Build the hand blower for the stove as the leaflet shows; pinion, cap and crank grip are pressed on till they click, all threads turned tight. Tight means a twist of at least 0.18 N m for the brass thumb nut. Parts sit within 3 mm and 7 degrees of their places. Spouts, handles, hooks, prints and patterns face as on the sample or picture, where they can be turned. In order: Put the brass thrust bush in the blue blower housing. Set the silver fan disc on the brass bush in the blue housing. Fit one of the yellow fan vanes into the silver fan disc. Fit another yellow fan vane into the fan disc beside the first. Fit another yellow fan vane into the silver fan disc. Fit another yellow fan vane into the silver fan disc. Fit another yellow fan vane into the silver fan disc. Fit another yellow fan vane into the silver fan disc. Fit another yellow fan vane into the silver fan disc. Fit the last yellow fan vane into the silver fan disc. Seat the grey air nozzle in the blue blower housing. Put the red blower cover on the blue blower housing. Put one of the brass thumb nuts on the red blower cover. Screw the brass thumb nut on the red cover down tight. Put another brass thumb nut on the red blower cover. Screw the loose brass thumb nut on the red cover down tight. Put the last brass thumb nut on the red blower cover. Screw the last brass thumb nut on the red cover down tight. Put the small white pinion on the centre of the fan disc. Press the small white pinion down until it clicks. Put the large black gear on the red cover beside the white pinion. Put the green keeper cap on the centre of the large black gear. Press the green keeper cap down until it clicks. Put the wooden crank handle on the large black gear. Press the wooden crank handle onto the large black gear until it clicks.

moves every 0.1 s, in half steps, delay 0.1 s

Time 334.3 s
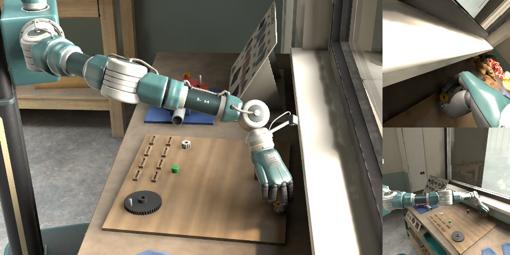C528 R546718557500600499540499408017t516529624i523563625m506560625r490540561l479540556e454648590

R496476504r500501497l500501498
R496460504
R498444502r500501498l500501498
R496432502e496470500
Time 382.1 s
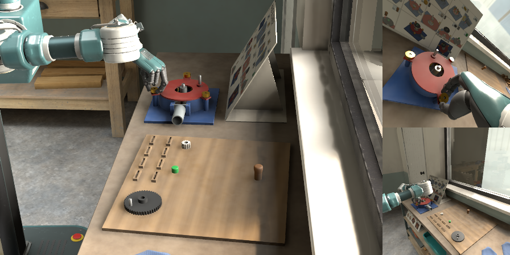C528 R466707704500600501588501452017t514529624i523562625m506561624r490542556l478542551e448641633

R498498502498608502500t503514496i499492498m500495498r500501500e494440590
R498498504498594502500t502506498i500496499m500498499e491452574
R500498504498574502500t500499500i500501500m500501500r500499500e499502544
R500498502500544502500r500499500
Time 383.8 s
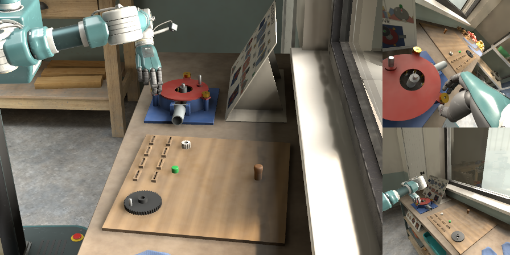C528 R466706704500600500525500403034t514523624i523571625m506571626r490541566l479539559e448635653

R498500500498426498500e491454481
R496498500498402498500
R498498500500390500500
R498498500502386500500
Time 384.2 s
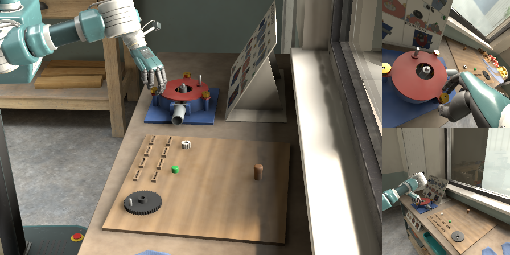C528 R466707704501600499572498430034t514523624i523571625m506571626r490541566l479539559e447628648

R498500500502384500500
R498500500502384498500e479490394
R498498500502384498500
R498498500502384500500e467496395
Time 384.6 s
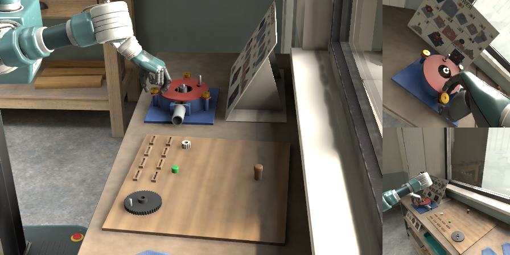C528 R466707704501600500600499505033t514523624i523571625m506571626r490541566l479539559e444625630

R498498500502390500500
R500498500502406500500e472488442
R500500502502420500500
R500500502502428500500
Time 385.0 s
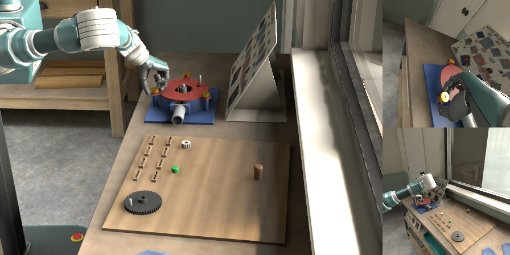C528 R465707704500600500571500570033t514523624i523571625m506571626r490541566l479539559e438624613

R500500502502438500500
R502498502502446498500
R502498502502450498500e506552474
R500500502500450498500e511596459
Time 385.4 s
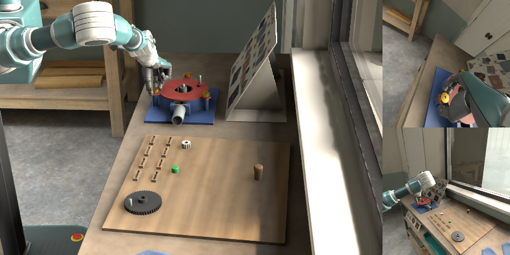C528 R466707704500600501536499593033t514523624i523571625m506571626r490541566l479539559e436620612

R498502500500442500500e514620467
R498500502500426500500e515630485
R498500502502416500500e519622509
R500500502502404498500
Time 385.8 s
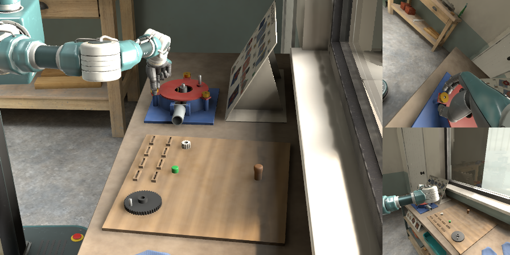C528 R466707704499600501492499600033t514523624i523571625m506571626r490541566l479539559e439641606

R500500502500392498500
R498500502500384498500
R498500504500382498500e535512607
R498500502500382498500e530492612
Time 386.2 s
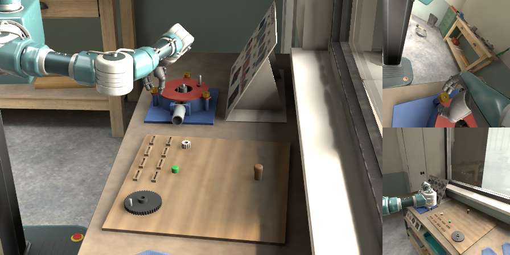C528 R466707704499600501426498567033t514523624i523571625m506571626r490541566l479539559e445655618

R498498502498382498500m500498500e522478612
R498500502498400498500t501504501i501496501m500494500
R500498502498424498500
R500500500498456498500t500504500i500495500m500494500e503490540
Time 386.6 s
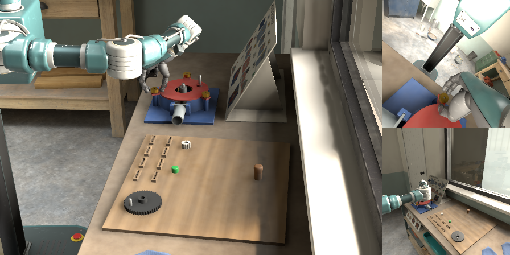C528 R465707704498600501400498499029t515524624i524569626m506567626r490541566l479539559e449653638

R500500500t500505500i500493500m500494500
Rt500505500i500493500m500497500
Ri500494500m500500499
Rt500503499i499497499m500497498
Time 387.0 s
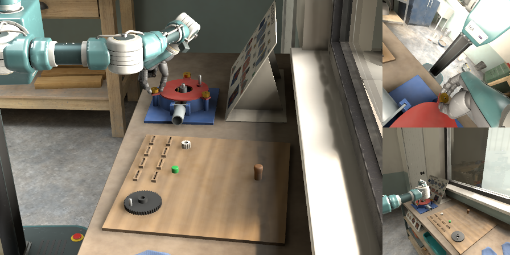C528 R465707704498600500401498486020t515528625i524563626m506564626r490541566l479539559e450652643

R500500500498524498500t501510497i499494498m500492497r500500499l500500499
R498500500498554496500t502515495i498492497m500490497r500500497l500500497
R498500500500580496500t502516495i498490497m500489496e495504433
R498500500500598498500t502517494i498490496m499488495r500500497
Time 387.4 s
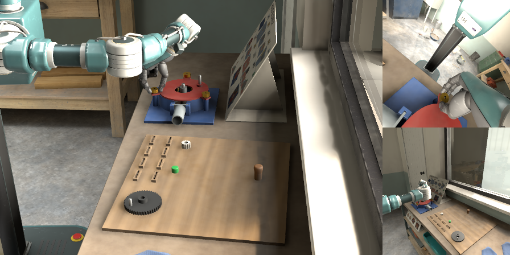C528 R465707704500600499400500510018t515530624i524562626m506563626r490541564l479540557e449653639

R500498500500606500500t502519494i498489496m499488495r500500497l501501498e481498404
R500498500500610502500l501501498
R500498500500610500500r500500497l500501498
R500498500500608500500l500500498e468478412
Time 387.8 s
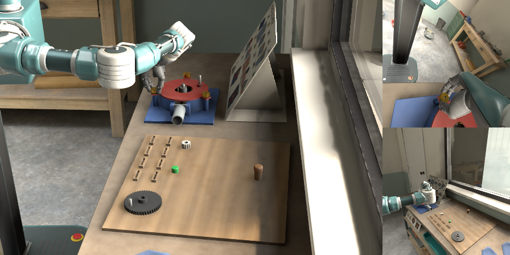C528 R465707704500600499432501574017t515530624i524561625m506563625r490541561l479540554e446652621

R500498500500602500500r500501497l500500498
R500498500500596500500e473440450
R498498500500588500500
R498498500500578500500r499501498l500501499e483422487
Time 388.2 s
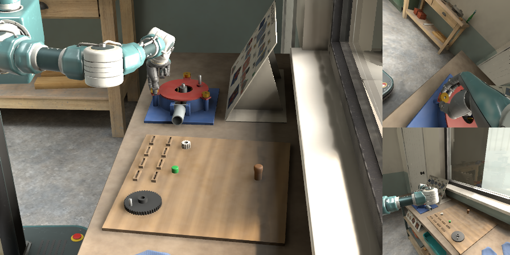C528 R465707704500600499495501600017t515531624i524562625m505563625r490541558l479541552e440645607

R500498502500568500500
R498498500500564500500e494454506
R498498500500566500500e498502496
R498498500500570500500e504530496
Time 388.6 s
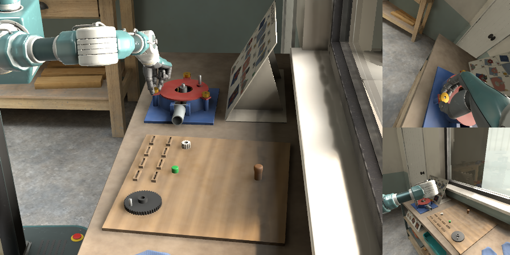C528 R466707704499600500542501591017t515531624i524562625m505563625r490542556l478542551e438632606

R498498502498574500500
R498498502498586500500
R498498502498596500500
R500498502498604500500
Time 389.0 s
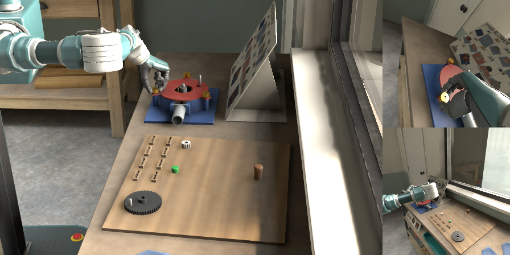C528 R465707704499600500584501555016t513531624i524562625m505562625r490542556l478542551e440637608

R500498502498606500500e534504589
R500498500498608500500t506519494r500501499
R500498500498610500500t509519494e525508598
R500498498498610500500
